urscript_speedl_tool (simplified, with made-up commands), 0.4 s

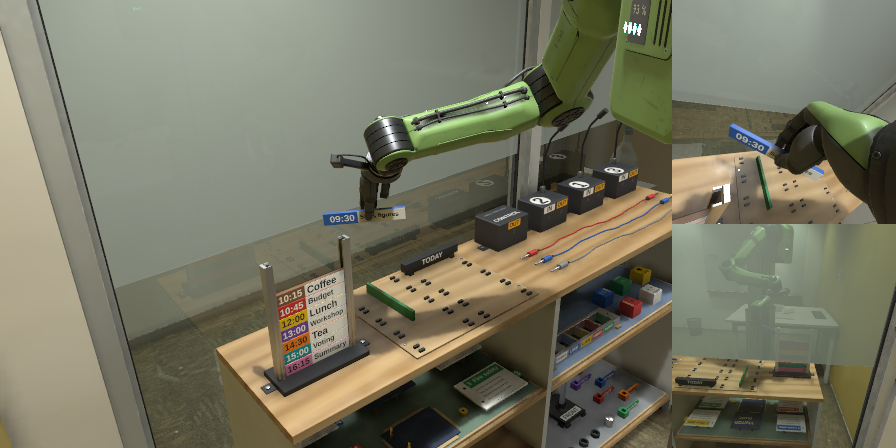R 33 433 1019, -11 98 17, 5 -17 99, 3, tips 15 37 124, 24 56 125, 6 55 125, -10 39 58. Base. Camera 698, -3 41 91, 100 7 0

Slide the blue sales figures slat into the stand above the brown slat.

speedl(in_tool([0.171, -0.119, -0.069, 0.16, 0.18, -0.90]), a=5)
rq_move(255)
set_thumb([0.000, 0.000, 0.000])
set_index([0.000, 0.000, 0.000])
set_middle([0.000, 0.000, 0.000])
set_ring([0.000, 0.000, 0.000])
set_base([0.000, 0.000, 0.000])
